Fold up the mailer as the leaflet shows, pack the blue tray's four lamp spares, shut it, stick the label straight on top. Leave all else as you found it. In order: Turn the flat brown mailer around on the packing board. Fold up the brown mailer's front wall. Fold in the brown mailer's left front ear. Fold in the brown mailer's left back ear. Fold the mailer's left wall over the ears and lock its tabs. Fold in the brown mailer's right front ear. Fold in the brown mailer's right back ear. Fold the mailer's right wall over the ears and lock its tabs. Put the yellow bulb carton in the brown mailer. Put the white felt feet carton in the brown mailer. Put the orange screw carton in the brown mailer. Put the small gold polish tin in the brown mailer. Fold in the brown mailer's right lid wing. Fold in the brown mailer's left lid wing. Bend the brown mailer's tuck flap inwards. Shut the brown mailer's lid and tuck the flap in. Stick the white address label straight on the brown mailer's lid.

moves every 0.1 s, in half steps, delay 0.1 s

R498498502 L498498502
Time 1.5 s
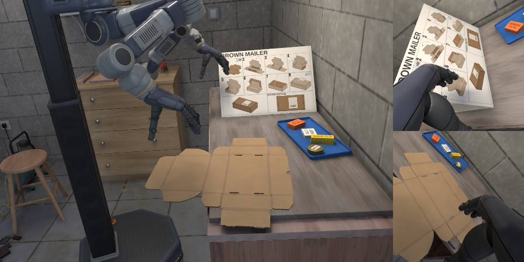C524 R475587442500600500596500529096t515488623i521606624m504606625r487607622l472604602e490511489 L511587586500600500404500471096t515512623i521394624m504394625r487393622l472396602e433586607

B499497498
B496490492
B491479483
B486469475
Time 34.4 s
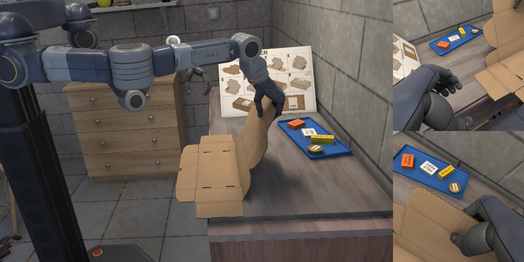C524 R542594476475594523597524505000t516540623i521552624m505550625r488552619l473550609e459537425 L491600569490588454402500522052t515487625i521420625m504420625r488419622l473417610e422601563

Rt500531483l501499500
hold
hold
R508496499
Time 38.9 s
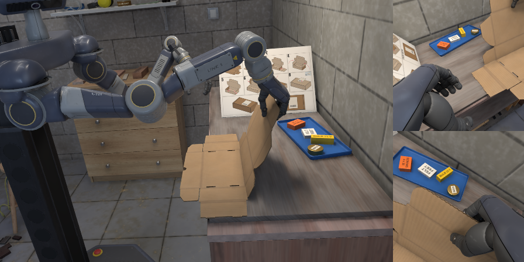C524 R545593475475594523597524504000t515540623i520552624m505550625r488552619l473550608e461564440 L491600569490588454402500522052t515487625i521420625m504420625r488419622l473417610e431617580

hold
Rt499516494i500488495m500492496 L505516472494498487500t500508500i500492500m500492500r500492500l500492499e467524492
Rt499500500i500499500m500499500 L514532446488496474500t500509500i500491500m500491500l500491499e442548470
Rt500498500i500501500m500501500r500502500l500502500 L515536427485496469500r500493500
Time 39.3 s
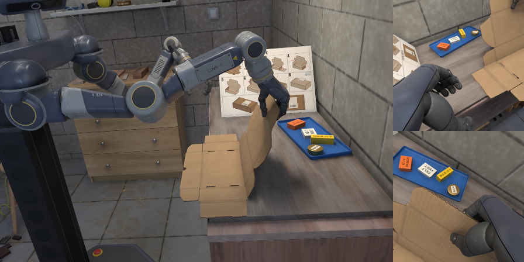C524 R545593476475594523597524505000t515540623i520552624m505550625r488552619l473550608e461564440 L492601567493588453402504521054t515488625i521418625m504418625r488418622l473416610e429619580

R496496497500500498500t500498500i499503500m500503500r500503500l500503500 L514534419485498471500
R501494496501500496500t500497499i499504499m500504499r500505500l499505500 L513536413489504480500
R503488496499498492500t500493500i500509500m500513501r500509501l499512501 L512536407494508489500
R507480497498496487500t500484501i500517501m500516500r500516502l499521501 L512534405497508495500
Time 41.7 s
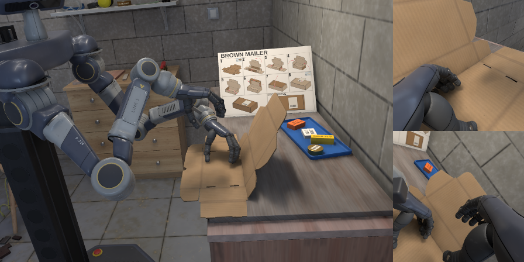C524 R498595475532595495589472535062t515508624i521585626m504586625r487586622l472588609e438603411 L507633484485583446412514545070t519496624i521411625m504411625r490411621l473409609e427627553

R437582501497486493500 Lt492500500
R443574498499486494500 Lt491499500r496498501
R450566497503486492500 Lt491499500r495498501
R456558496506484491500e367546495 Lt491499500
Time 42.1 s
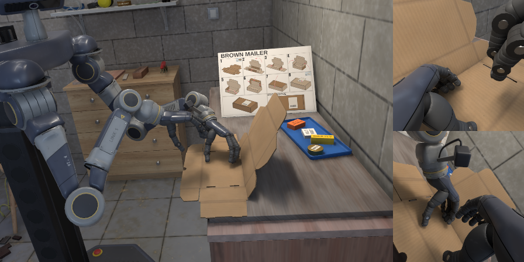C524 R484613475538593496584468544062t515508624i521585626m504586625r487586622l472588609e417620408 L507633483486583446411514544070t518496624i521411625m504411625r489411621l473409609e428627553

R466546494510486490500e385514474 Lt490499500r495498501
R477540492514486490500e407484451 Lr495498501
R479542492516486493500e424462436 Lt490499499
R479544490516486493500e433448432
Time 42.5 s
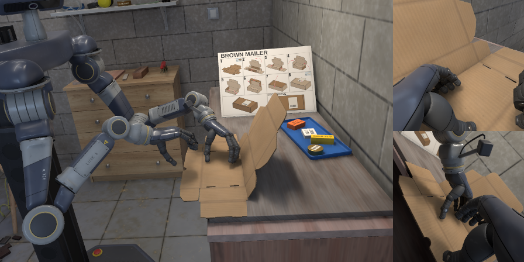C524 R476623475546589507575457550062t515508624i521585626m504586625r487586622l472588609e391624403 L506633483486583446411514544070t517496625i521411625m504411625r488411622l473409609e428627553

R486542489524484490500e432442435 Lt490499499r496497501
R494542487535480486500e439442445
R503540484542480481500e461448455 Lt489499499
R517532483548482478500e496462467 L496534499
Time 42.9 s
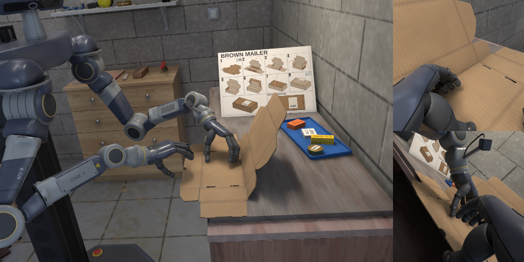C524 R473632473551581528565442550062t515508624i521585626m504586625r487586622l472588609e377613390 L506633483486583446411514544070t516496624i521411625m504411625r487411622l473409609e427627553

R531524485551480476500e529484483
R543516485553482475500e553508501
R538512492544486479500e551520513 Lt489499500
R521504496522494488500 Lr496497500
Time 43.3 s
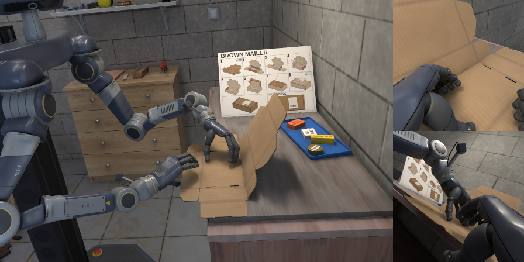C524 R479637471557555561547417531062t515508624i521585626m504586625r487586622l472588609e381609386 L506633483487583446411514544070t516496624i521411625m504411625r487410622l473409609e427628553

Lt488499500
Lt488499499
hold
hold
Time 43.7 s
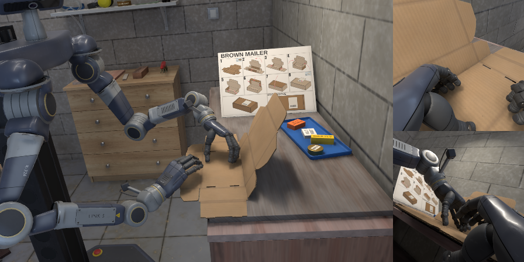C524 R481637471558546568541412524062t515508624i521585626m504586625r487586622l472588609e384611387 L506633483486583446411514544069t516495625i521411625m504411625r487410622l473409609e427627553

R504502501 Lr497498500
R506502503 Lt488499499
R508502503
hold
Lt487500499
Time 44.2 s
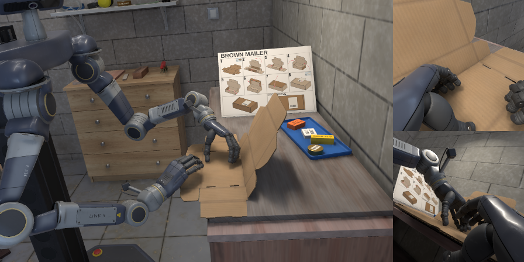C524 R482637471558546568541412524062t515508624i521585626m504586625r487586622l472588609e385611388 L506633483486583446411513544069t516495624i521411625m504411625r487410621l473409609e427627553

Lr498498501
hold
R504496501
R510482500500502502500
R512470502500504502500
R508464501500504502500
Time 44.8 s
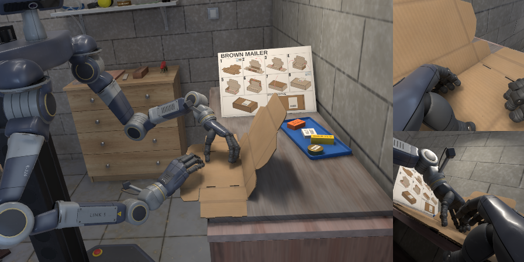C524 R483635471558546567542412524062t515508624i521585626m504586625r487586622l472588609e385611387 L506633483486583446411513544070t516495625i521411625m504411625r487410621l473409609e427627553

R506462501497506504500 Lt486499498
R510462504492512509500 Lr498498501
R515462505487518516500
R523468506483522526500t500505500
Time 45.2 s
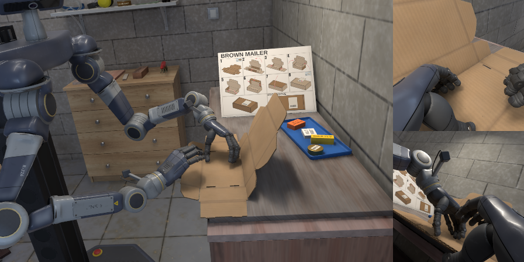C524 R484628471560550563546415524066t515504624i521585626m504586625r487586622l472588609e383610387 L506633483486583446411513544070t516496624i521411625m504411625r487410621l473409609e427627553

R527476507480524531500t500506500
R528482505480526535500t500507501
R528490503479526537500t500509501
R528496501481524539500t500511501 Lt485499499
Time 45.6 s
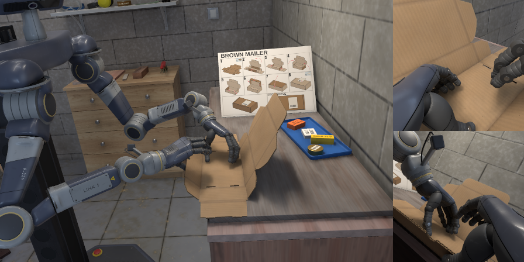C524 R489623471556570544568430524068t515502624i521585626m504586625r487586622l472588609e383618395 L506633483486583446411514543070t516496624i521411625m504411625r487410622l473409609e427627553

R529500499484522544500t500513500e589520536
R527506499486520544500t501513500e609494515
R527508499488518545500t501513500e616472500
R527508497490518547500t501513500e618454496
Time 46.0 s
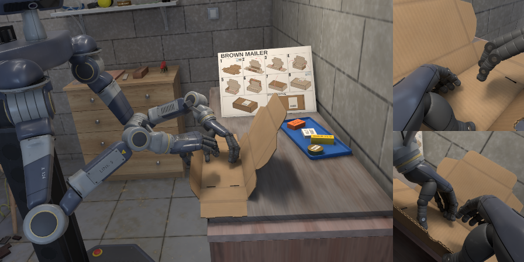C524 R493624471537589527589458518066t515505624i521585626m504586625r487586622l472588609e400623403 L506633483486583446411514543069t516495624i521411625m504411625r487410622l473409609e427628553

R527510499490514547500
R523512498492508547500t501512500
R518512499496504548500t501511499
R516514499497504550500 Lt485500498
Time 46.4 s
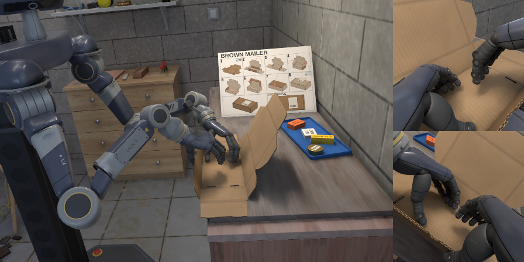C524 R496626470506598519599492511061t515509625i521585626m504586625r487586622l472588609e422613403 L506633483486583446411514543069t516495625i521411625m504411625r487410622l473409609e427627553

R514516500497502550500
R512516500497502550500t502506500
R510518500497502542500t502504500
R508526499498500522500t502503501e521482510
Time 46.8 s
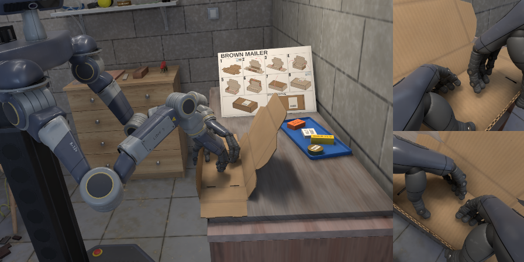C524 R496629470470594517595529509057t514513624i521585626m504586625r487586622l472588609e436604407 L506633483486583446411514543070t516496624i521411625m504411625r487410622l473409609e427628553

R506534499t502502501
R507538497
R505542497t501504500r500503501
R502542498t500505500r500505501 Lr498500500
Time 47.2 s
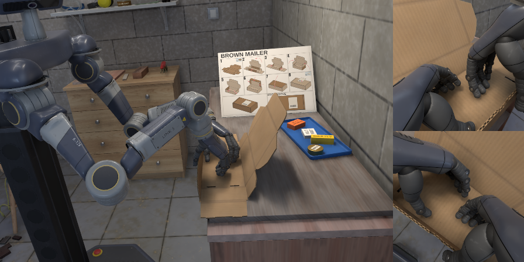C524 R496631470463591517593536509060t516508624i521585626m504582624r488582620l472588609e438602409 L506633483486583446411514543069t515494624i521411625m504411625r487409622l473409609e427627553

Ri500503500m499506502r500507501 Lt486502499
Rm499508502r500509502
Rt499505500m499509502 Lt486503499r499501500
Ri500505499m499510502r500511502 L500528498t486508498i500496500m500496500r499497500l499496499
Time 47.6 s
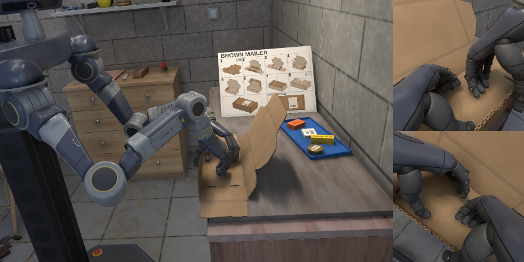C524 R497632470465592517594534509058t516508624i521583626m505580624r488580620l472588609e437603408 L506633483486583446411513544068t515494625i521411625m504411625r487409622l473409609e427627553

Rm499511502r500512502 L500512498t486509498e497504508
Rt499505500i499506499m498512502r500513502 L500498498t487510497r499496501
Rm498514502r499515502 L502492502t489512497r500498500
R499538496t498505501i499506501m498515503r499516502 L504478515498496500500r501500500
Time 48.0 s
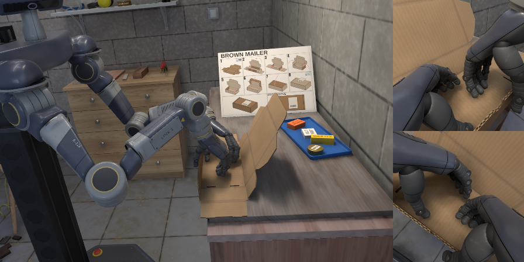C524 R497632470465592516594534509058t516508624i521584625m505580624r488580620l472588609e437603408 L506632483485583447411512544075t509497624i521407625m504407625r486406622l472406607e429627553

Rm498516503r499517502 L511448541497488504500t502503500
Rm498517503r500519501 L513432565499480508500t510497502r501501500
R501540496m498518502r500519501 L498440581498472510500t511495502
Ri500505500m498518502r500520501 L481462586499466508500t509495501
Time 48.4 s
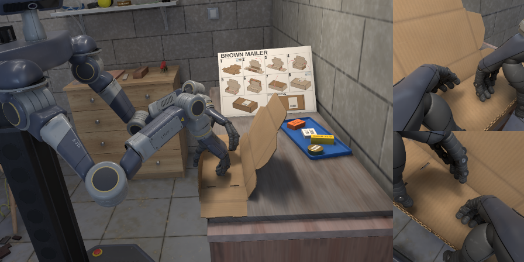C524 R496631470465592516594534509059t515509625i521585626m504581625r487581621l472588609e437603408 L507622491487582444407510536082t506505623i521407625m504407625r487405622l472405607e430626555

Rt499504500m498519502r500521500 L469488584498464502500
Rm498520502r500521500 L466512577495466495500t502499500
Rr500522500 L476534569492468486500
Rm497521501r500523500 L487548561491470480500
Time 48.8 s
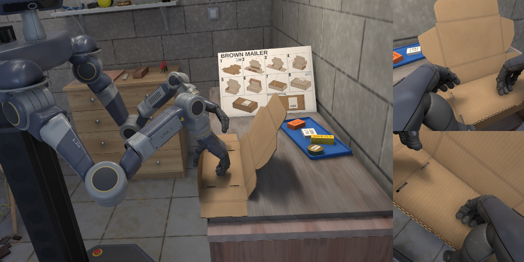C524 R496631470465592516594534509060t515509625i521586626m504582625r487582621l472588609e437603408 L500618509502580440401510511077t515500624i521407625m504407625r487406622l472405607e418632557

Rr500523499 L496554556490472478500
Rt500503499m497522501r500524499 L502548545491478480500
R505542497502500513500i501503499 L506530523
Rt500502499m498521501r500525498
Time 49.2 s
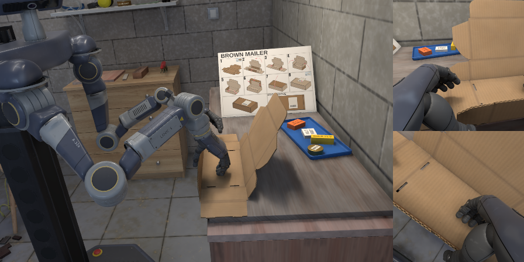C524 R496631470466593516594534508061t515509625i521587626m504584624r488583622l472588609e437603408 L499627521527573438404526489077t515499624i521407625m504407625r487406622l472405607e394637551

Rt500501500i501502499 L508504499500500500500
Ri500500499r500526498
Ri500499500m498522502
Rt500501501i500498501r499527498
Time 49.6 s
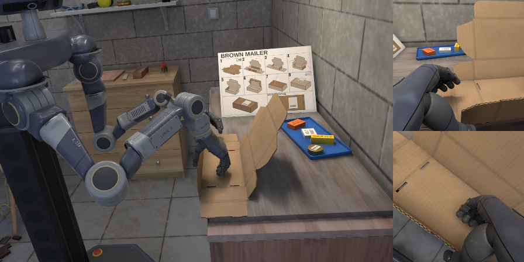C524 R496631470465593515594534508062t515509624i522589625m504584624r488583622l472588609e438603408 L499628522529573438405527488077t515499624i521407625m504407625r487406622l472405607e392637551

Ri500497501r499527497
Rr499528497 L509506497
L511508498
Rr499527497 L513510496
